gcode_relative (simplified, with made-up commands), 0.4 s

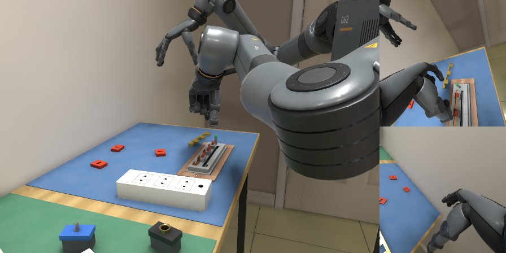R 533 -289 228, 0 0 -100, 100 0 0, 96, tips 17 -13 122, 29 106 123, 6 107 125, -18 107 121. L 435 -80 90, 0 0 -100, -33 94 0, 31, tips 17 -14 110, 27 -80 114, 6 -44 75, -13 -40 66. Base. Camera 425 622 296, 8 -95 -30, -100 -8 -1

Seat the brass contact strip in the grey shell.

T2 G91 G1 X6.0 Y-28.5 Z-0.2 A0.0 B-0.1 C15.0 S24.1
T2 M100 (thumb) 0.1 -1.7 -0.2
T2 M100 (index) 0.1 3.3 0.1
